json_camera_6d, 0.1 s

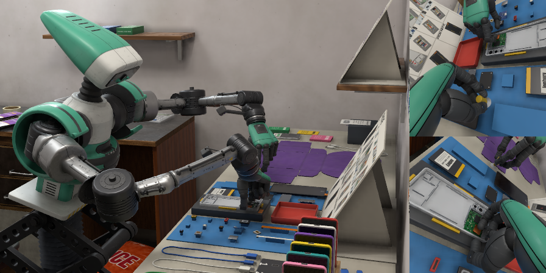R 117 194 1579, 0 97 24, 37 -23 90, 9, tips 18 30 106, 18 65 108, 6 43 74, -10 41 65, -22 40 58. L 161 97 1757, 1 97 25, -30 -23 92, 4, tips 15 -36 125, 25 -55 126, 6 -56 125, -10 -43 56, -22 -41 51. Base. Camera 614, -2 -97 -25
{"right": {"position": [0.117, 0.194, 1.579], "rotation": [-0.929, -0.086, 0.359, 0.369, -0.228, 0.901], "gripper": 0.009, "thumb": [0.018, 0.030, 0.106], "index": [0.018, 0.065, 0.108], "middle": [0.006, 0.043, 0.074], "ring": [-0.010, 0.041, 0.065], "little": [-0.022, 0.040, 0.058]}, "left": {"position": [0.161, 0.097, 1.757], "rotation": [-0.953, 0.088, -0.291, -0.304, -0.233, 0.924], "gripper": 0.004, "thumb": [0.015, -0.036, 0.125], "index": [0.025, -0.055, 0.126], "middle": [0.006, -0.056, 0.125], "ring": [-0.010, -0.043, 0.056], "little": [-0.022, -0.041, 0.051]}, "base": [0.000, 0.000, 0.000]}

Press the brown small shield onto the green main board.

{"right": {"position": [0.117, 0.198, 1.578], "rotation": [-0.929, -0.074, 0.362, 0.370, -0.229, 0.901], "gripper": 0.010, "thumb": [0.018, 0.029, 0.107], "index": [0.018, 0.064, 0.108], "middle": [0.006, 0.043, 0.074], "ring": [-0.010, 0.041, 0.066], "little": [-0.021, 0.039, 0.059]}, "left": {"position": [0.161, 0.097, 1.757], "rotation": [-0.953, 0.089, -0.291, -0.304, -0.233, 0.924], "gripper": 0.000, "thumb": [0.018, -0.048, 0.121], "index": [0.022, -0.047, 0.123], "middle": [0.006, -0.051, 0.122], "ring": [-0.010, -0.043, 0.056], "little": [-0.021, -0.041, 0.052]}, "base": [0.000, 0.000, 0.000]}
